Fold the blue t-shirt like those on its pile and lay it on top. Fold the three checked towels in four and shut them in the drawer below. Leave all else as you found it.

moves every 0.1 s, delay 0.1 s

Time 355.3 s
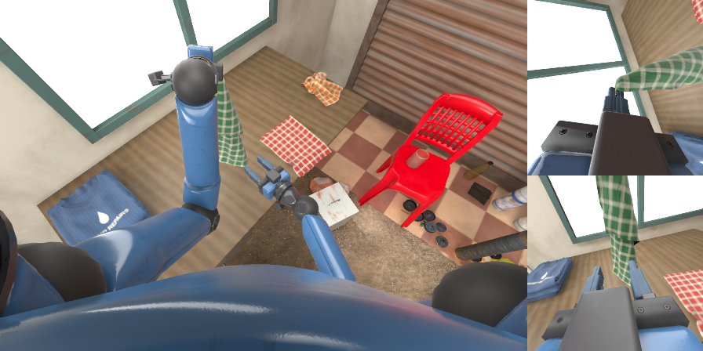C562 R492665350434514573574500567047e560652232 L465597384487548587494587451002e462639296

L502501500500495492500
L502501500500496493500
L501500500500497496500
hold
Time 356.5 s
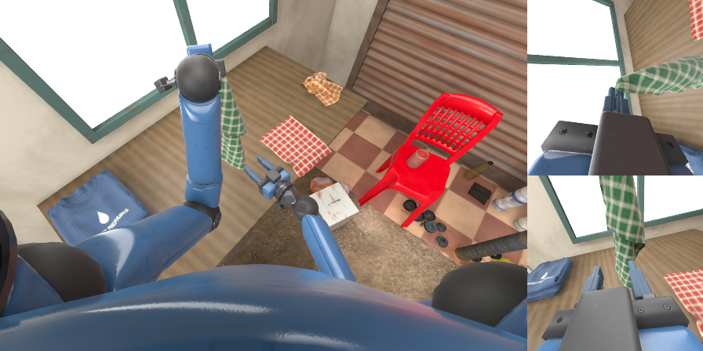C562 R492665350434514573574500567047e560652232 L465598384486550585508587451002e462638296

hold
hold
hold
hold
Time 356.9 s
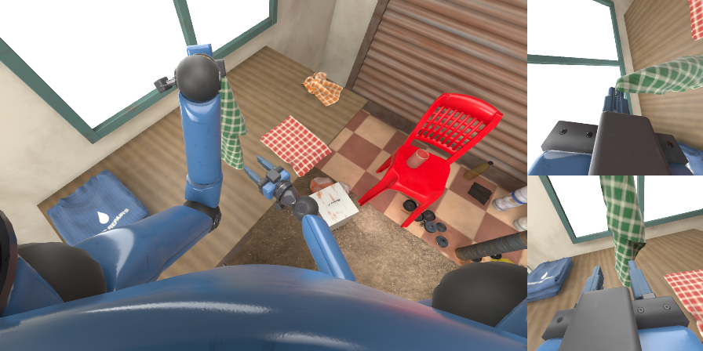C562 R492665350434514573574500567047e560652232 L465598384486550585508587451002e462638296

hold
hold
hold
hold
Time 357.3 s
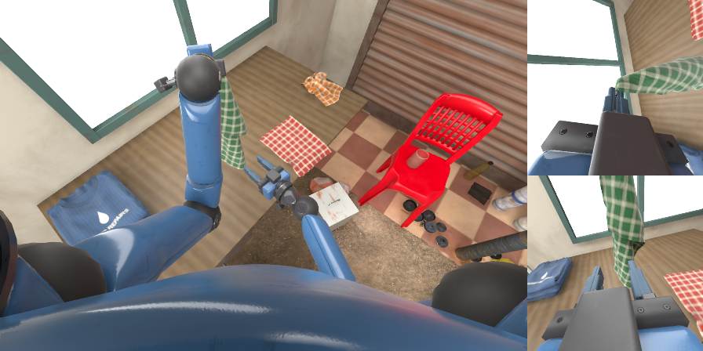C562 R492665350434514573574500567047e560652232 L465598384486550585508587451002e462638296

hold
hold
hold
hold
